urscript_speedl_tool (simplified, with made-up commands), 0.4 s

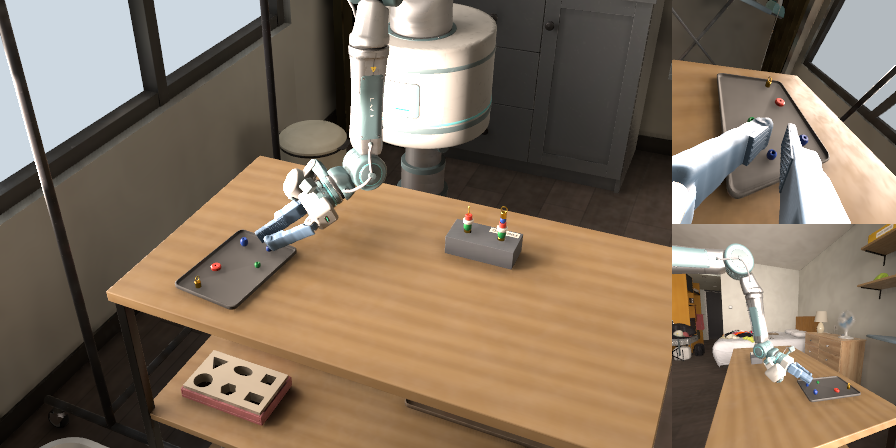R -177 949 1369, -84 42 -34, -43 -12 90, 16. Base. Camera 989, -2 56 83, 100 3 0

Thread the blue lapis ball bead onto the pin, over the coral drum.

speedl(in_tool([-0.034, -0.003, 0.016, -0.01, 0.00, 0.01]), a=5)
rq_move(210)
set_base([0.000, 0.000, 0.000])
